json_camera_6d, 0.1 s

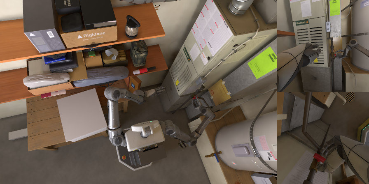R 637 81 1784, -21 -85 49, -5 51 86, 41, tips 14 22 134, 24 78 135, 7 79 135, -12 79 131. L 202 53 1632, 61 48 63, -70 70 14, 39, tips 30 -104 101, 28 -152 108, 4 -166 110, -19 -156 105. Camera 2460, 9 -37 -92
{"right": {"position": [0.637, 0.081, 1.784], "rotation": [0.976, -0.160, 0.148, -0.047, 0.507, 0.861], "gripper": 0.041, "thumb": [0.014, 0.022, 0.134], "index": [0.024, 0.078, 0.135], "middle": [0.007, 0.079, 0.135], "ring": [-0.012, 0.079, 0.131]}, "left": {"position": [0.202, 0.053, 1.632], "rotation": [0.378, 0.526, -0.762, -0.695, 0.705, 0.141], "gripper": 0.039, "thumb": [0.030, -0.104, 0.101], "index": [0.028, -0.152, 0.108], "middle": [0.004, -0.166, 0.110], "ring": [-0.019, -0.156, 0.105]}}

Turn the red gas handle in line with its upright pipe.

{"right": {"position": [0.635, 0.072, 1.788], "rotation": [0.976, -0.159, 0.147, -0.047, 0.508, 0.860], "gripper": 0.024, "thumb": [0.015, 0.039, 0.131], "index": [0.024, 0.069, 0.133], "middle": [0.007, 0.074, 0.134], "ring": [-0.012, 0.078, 0.131]}, "left": {"position": [0.202, 0.053, 1.632], "rotation": [0.379, 0.525, -0.762, -0.695, 0.705, 0.140], "gripper": 0.038, "thumb": [0.030, -0.104, 0.101], "index": [0.029, -0.155, 0.105], "middle": [0.005, -0.166, 0.110], "ring": [-0.019, -0.156, 0.105]}}
